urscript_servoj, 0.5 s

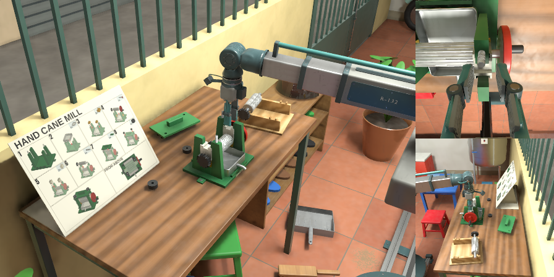R joints -10 94 95 98 0 -94 10, 691 119 150, 0 0 -100, 2 -100 0, 30. Torso joints 637. Camera 77 1194 883, 46 -70 -55, -84 -55 0
servoj([-0.1821, 1.6486, 0.095, 0.098, 0.0035, -1.6451, 0.1665])
rq_move(175)
set_torso([0.637])

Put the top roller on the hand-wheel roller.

servoj([-0.0742, 1.6911, 0.099, 0.103, 0.0067, -1.6884, -0.3202])
rq_move(153)
